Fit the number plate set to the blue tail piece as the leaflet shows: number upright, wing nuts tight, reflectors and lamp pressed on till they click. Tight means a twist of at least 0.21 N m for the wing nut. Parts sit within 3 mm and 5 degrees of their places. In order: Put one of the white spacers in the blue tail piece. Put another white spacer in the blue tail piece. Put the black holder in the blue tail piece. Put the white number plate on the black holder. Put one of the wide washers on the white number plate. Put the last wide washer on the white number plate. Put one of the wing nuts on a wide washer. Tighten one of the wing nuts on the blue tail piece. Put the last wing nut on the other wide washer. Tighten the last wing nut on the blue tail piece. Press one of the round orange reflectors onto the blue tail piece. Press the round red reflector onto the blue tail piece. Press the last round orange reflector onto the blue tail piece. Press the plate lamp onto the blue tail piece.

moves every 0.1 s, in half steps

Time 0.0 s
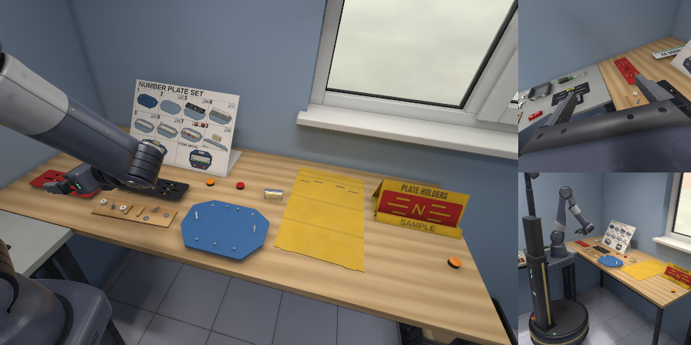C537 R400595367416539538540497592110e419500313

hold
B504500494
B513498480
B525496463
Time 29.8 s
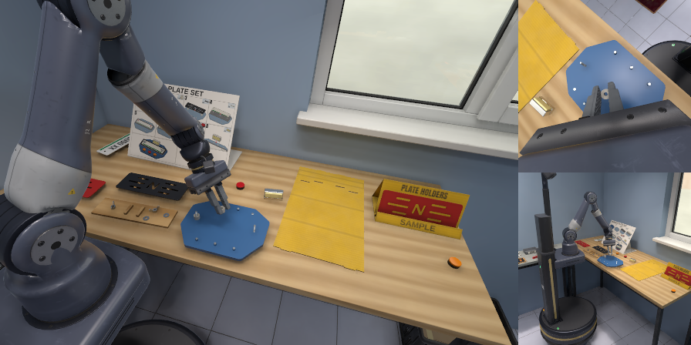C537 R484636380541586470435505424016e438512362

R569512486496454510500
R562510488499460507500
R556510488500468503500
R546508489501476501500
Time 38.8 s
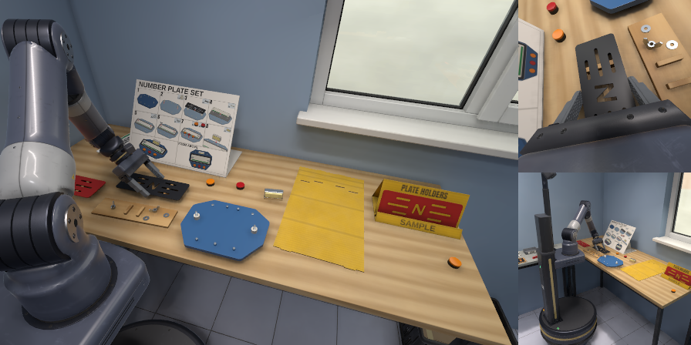C537 R418653424565574485478500402085e392536392

R501498499501500501490
R501500499500500500500
hold
hold
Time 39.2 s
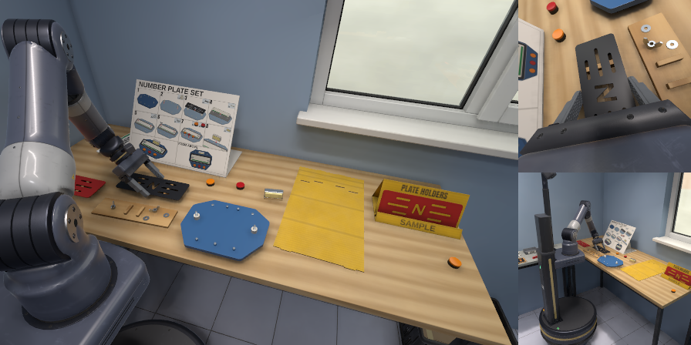C537 R418653424566574485478500403085e392536392

hold
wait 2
R500476497
R504452496
R517440488
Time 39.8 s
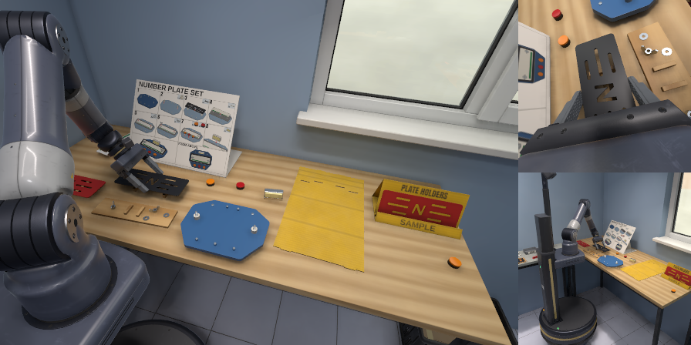C537 R419647423565574486478500402085e393532390

R532436478
R557440464
R581452448
R595462439500502500500
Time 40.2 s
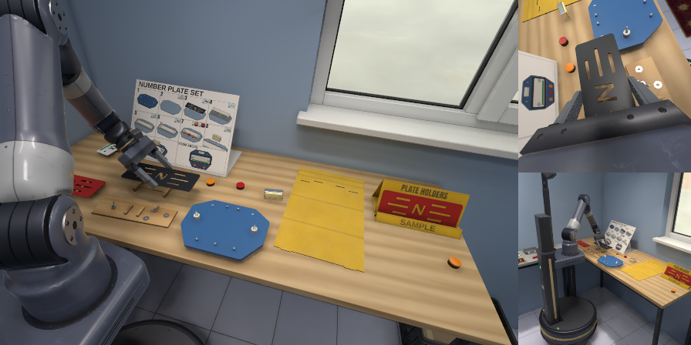C537 R433635414565575485478500403085e401521380

R596472437
R596482437
R598490436
R598500436
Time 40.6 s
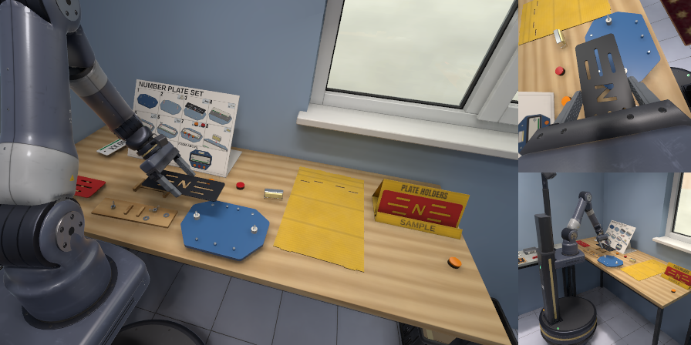C537 R454632401565575485477500403085e414513372

R598506436
R598512439499502499500
R592518442
R578522451
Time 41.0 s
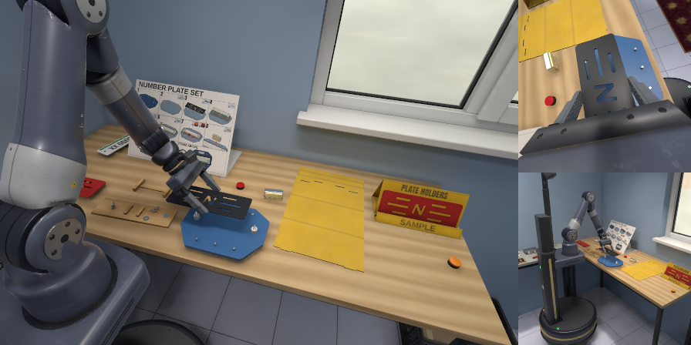C537 R475635387564575484476499403085e426512368

R564522459
R546526469
R531528480
R514518491
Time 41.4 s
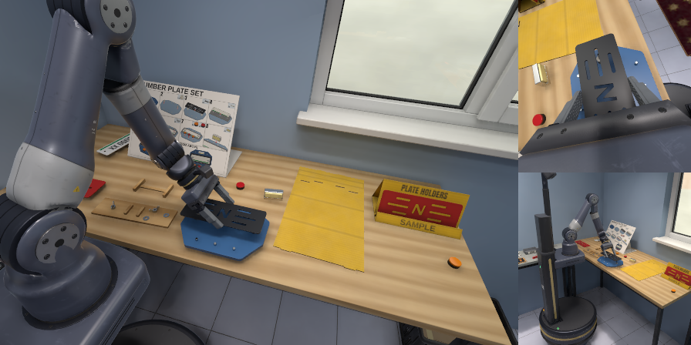C537 R484641382565575484476499403085e436515370

hold
hold
hold
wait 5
R499504499
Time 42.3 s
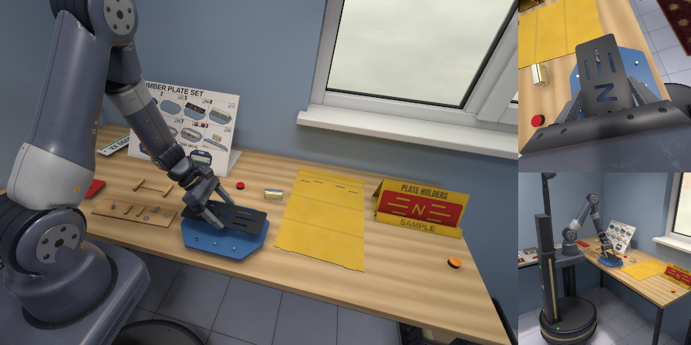C537 R484641382565575484476500403085e436516371

R499508499
R501510499
R501508499
R501504499
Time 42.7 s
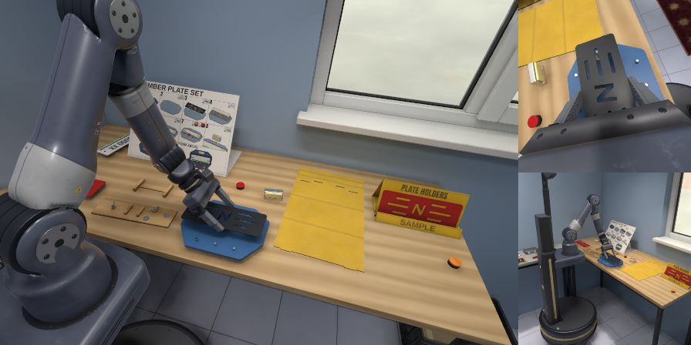C537 R484643382565575484476499403085e437517372

hold
hold
hold
R500504497
R500508497501500499500
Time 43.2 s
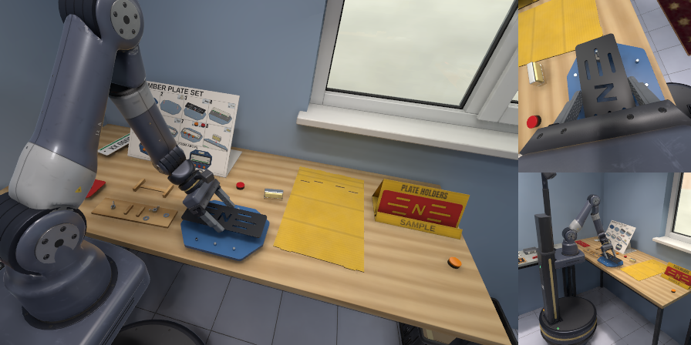C537 R484644381565575484476500403085e437518373

R500510497
R499510499
R500510500
R500510500
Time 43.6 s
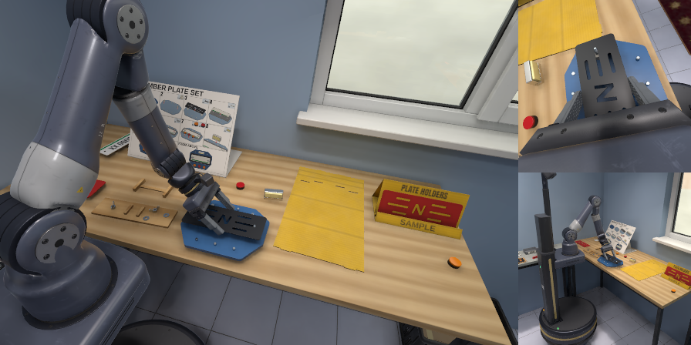C537 R484647382565574484476500403085e438520375

R501510499
R501508499
hold
R499500499
R499500499
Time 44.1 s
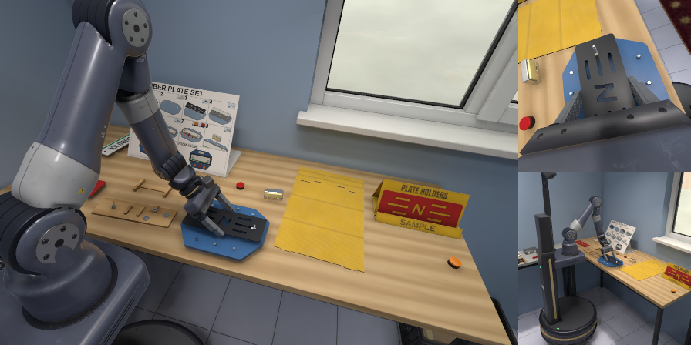C537 R484648381565574484476500403085e439521376

hold
R501500499500500500510
hold
hold
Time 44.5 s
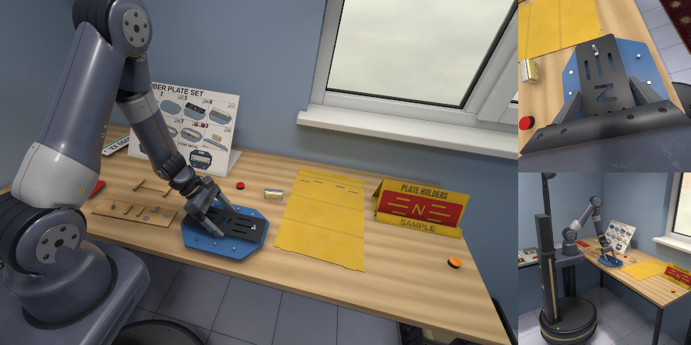C537 R484648381565574484476500403095e439521377

hold
hold
hold
R499474499500502500500
R494450503501504501500
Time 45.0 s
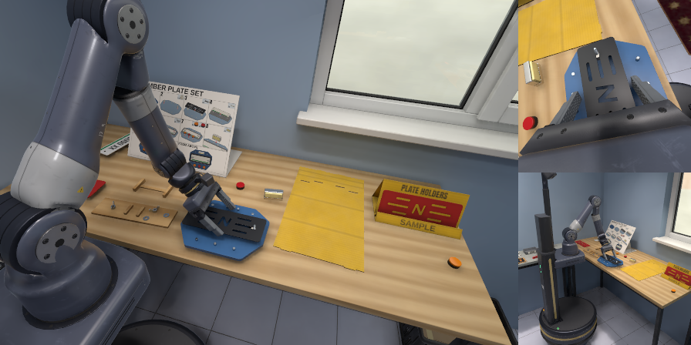C537 R484645382565574484475500403095e438520375

R473446519501510501500
R448456539503516500500
R423470559508522500500
R408484569513528498500
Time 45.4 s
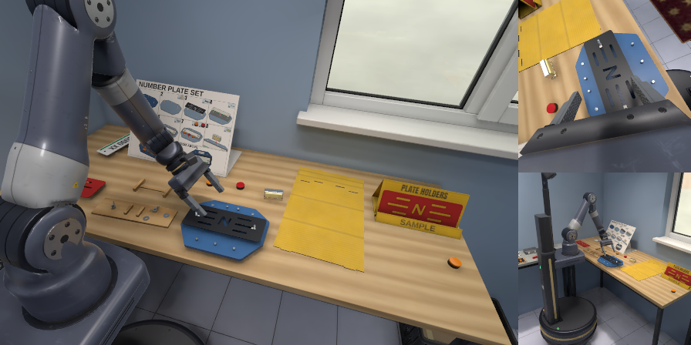C537 R471636392562575478462505408095e428514371

R404492574518532498500
R402496575524534498500
R401498577531536502500
R401500577537538505500
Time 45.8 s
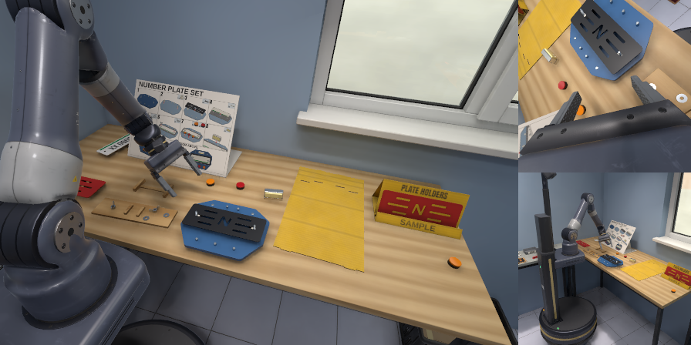C537 R449635409557580478440522423095e416516376

R402502575540538508500
R404500577543538513500
R404500577543538519500
R405500575541536523500
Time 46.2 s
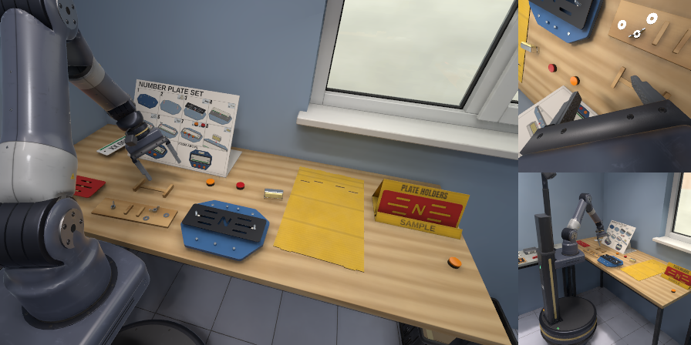C537 R427635425543590490418533453095e408517377

R404500577536536526500
R402500578532538531500
R400502581527540532500
R401502582520542531500
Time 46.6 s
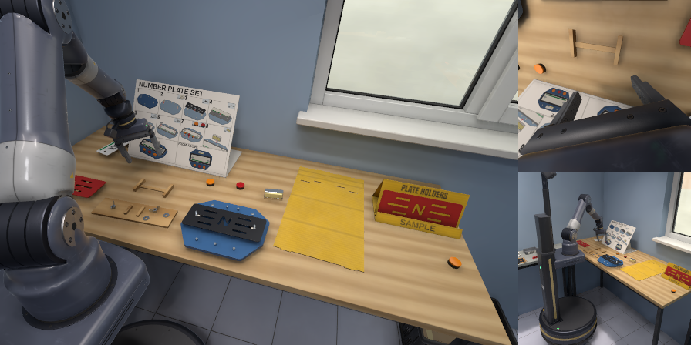C537 R404636443521598501403521485095e403520380

R400506581513542529500
R402508578508540527500
R402510578502540521500
R407512577499538516500
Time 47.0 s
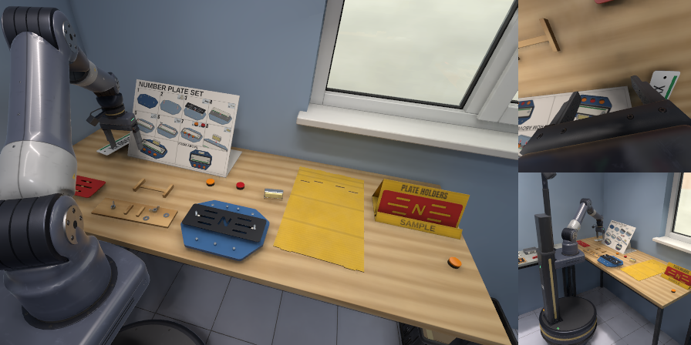C537 R382637460504600501401504516095e397530389

R407514577500536511500
R411514572500532508500
R420512562499526504500
R436510552501520501500
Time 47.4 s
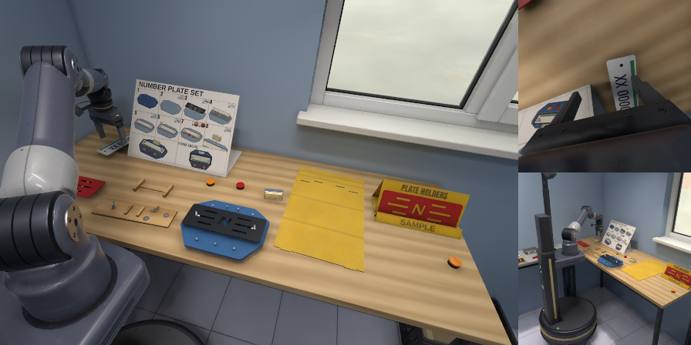C537 R363640475500600499407500537095e388549399

R448508542503514500500
R461506532503510500500
R481504517
R496500504
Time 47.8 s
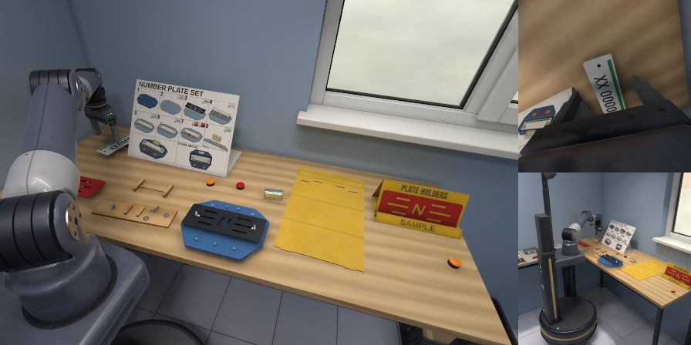C537 R356642481500600500410500543095e384563403

R501498499500500500500
hold
hold
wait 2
R503496497
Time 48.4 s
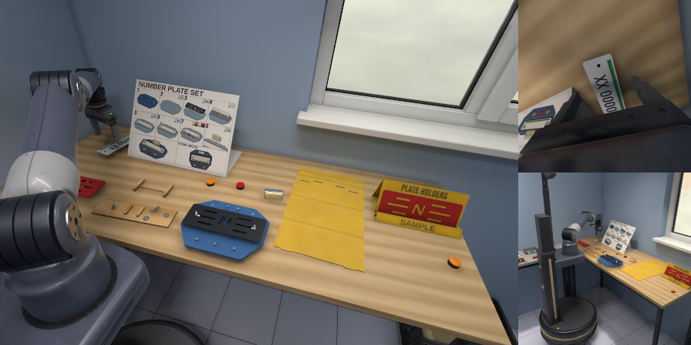C537 R356642481500600500410500543095e384564403

hold
R501496496
hold
hold
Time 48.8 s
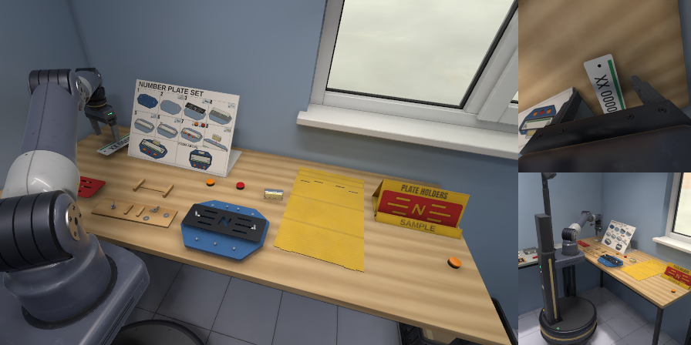C537 R356642481500600500410500543095e384563403

R501498499
R501508499500500500480
R501524496
R501532496501498501500
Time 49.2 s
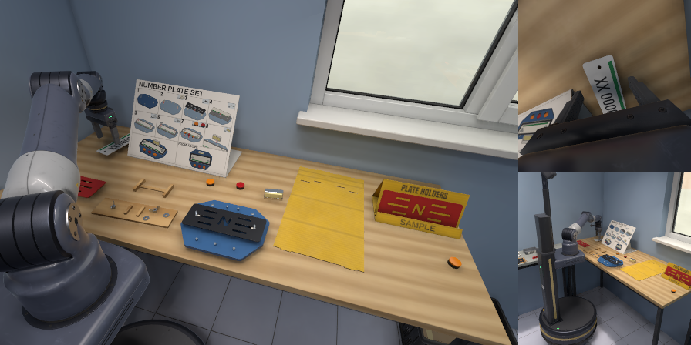C537 R356645481500600500410500543081e384564404

R501530496
R501526496
R501522496
R501518496
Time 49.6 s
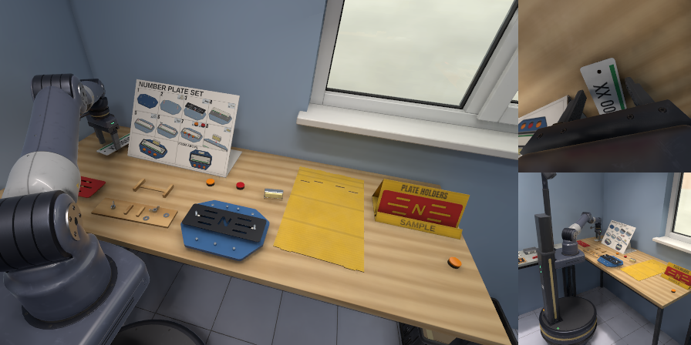C537 R356651480500600500409500542075e383566404

R501514496
R500508497
hold
hold
hold
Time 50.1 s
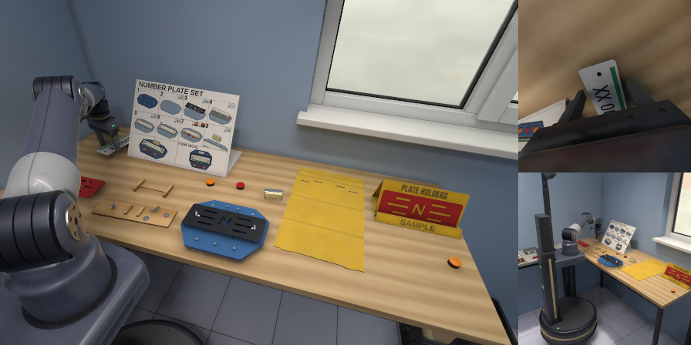C537 R356653480500600500409500542075e383567404

R501498499500500500460
R501498499500500500460
R501498499500500500460
R501496499500500500460
